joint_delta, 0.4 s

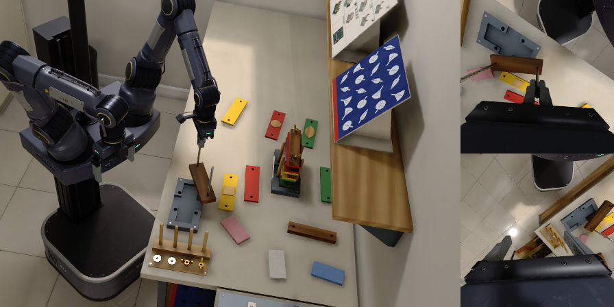R joints -9 6 6 96 -20 84 18, 391 -214 382, 0 0 -100, 0 100 0, 110. L joints -29 20 -22 115 -16 50 78, 389 177 212, 0 0 -100, -86 51 0, 7. Torso joints 568. Base. Camera 1191 -838 1535, -38 58 -72, 75 65 13

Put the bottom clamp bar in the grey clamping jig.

R500501500499500500500500 L500498500501500498499493 B484566370
